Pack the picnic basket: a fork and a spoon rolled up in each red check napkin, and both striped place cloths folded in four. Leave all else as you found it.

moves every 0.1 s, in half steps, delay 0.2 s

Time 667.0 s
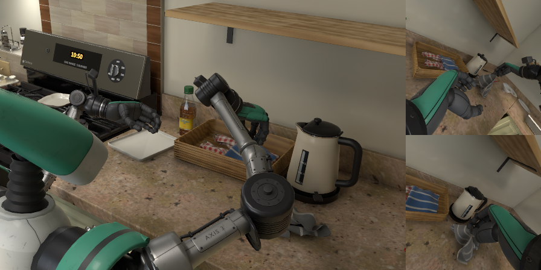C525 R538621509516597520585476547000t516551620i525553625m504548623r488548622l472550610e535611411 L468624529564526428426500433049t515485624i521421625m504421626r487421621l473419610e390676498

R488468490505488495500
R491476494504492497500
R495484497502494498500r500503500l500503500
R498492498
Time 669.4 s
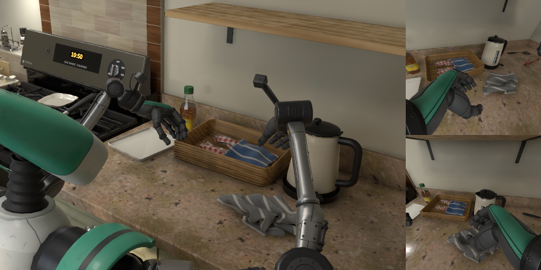C525 R546614490458579545566492575024t515527624i521566626m504566625r488566622l472568609e546626378 L489634529547576455432499427046t515484624i521423626m504423626r487422621l473420610e397660505

R505516473511486524500t500497500i500503500m500504500r500503500l500504500 L554534493518496519500t500499500
R503516473511488524500t500498500i500501500m500502500l500502500 L554534493518496519500
R503518473511488524500t500496500i500504500m500504500r500504500l500504500 L554534493518496519500t500499500i500501500l500501500
R503516475511486524500t500498500i500502500m500501500r500502500l500501500 L554534493520496516500m500501500r500501500
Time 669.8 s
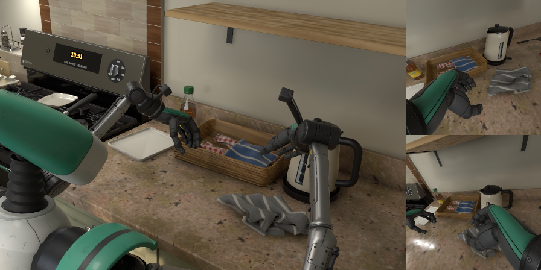C525 R548616484441566546559496581030t515524625i521570626m504570625r488570622l472572609e546631370 L499641529537587468434500425045t515483624i521423626m504424626r487423621l472421610e404656505

R505518474509486525500t500496500i500504500m500504500r500504500l500504500 L554534493520496516500t500495499i500503499m500502499
R503518475509486525500t500498500i500501500m500501500r500501500l500501500 L554534493520496518500t500499500i500501500m500501500r500501500
R503518475511486524500t500495500i500504500m500504500r500504500l500504500 L554534493518496519500l500501500
R503516475511488524500t500498500i500502500m500501500r500501500l500501500 L554536493518496517500t500501500r500501500
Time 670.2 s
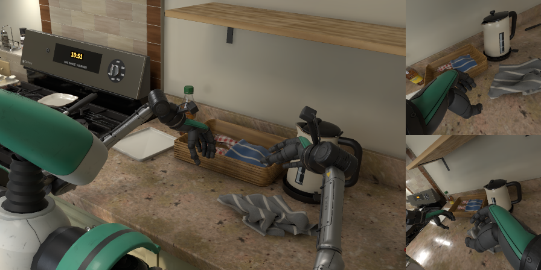C525 R548620478426550544551499586037t515521624i521573626m504573625r488574622l472575609e545634364 L511649528525595481436502423042t515481624i521425625m504425625r487424621l472421610e413652502

R503514477511488522500t501496500i500504500m500504500r500504500l500504500 L548532494517496515500
R502512481508490519500t501499500i500501500m500502500r500501500l500502500 L542526495515496513500m500501500
R501508485505492513500t500497500i500503500m500503500r500503500l500503500 L530518496510498510500e527478484
R500506492504496507500t500498500 L518512496507500505500e515482495
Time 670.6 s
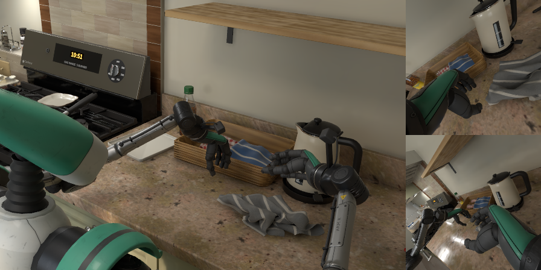C525 R548623473415533540543500590044t515517625i521576626m504576626r488577622l472579609e544637359 L521656527513599495438504422041t515481624i521425625m504425626r487425621l472422610e423647497

R499504496 L508506498
hold
R498500500500498500500 L498498500500500500500
hold
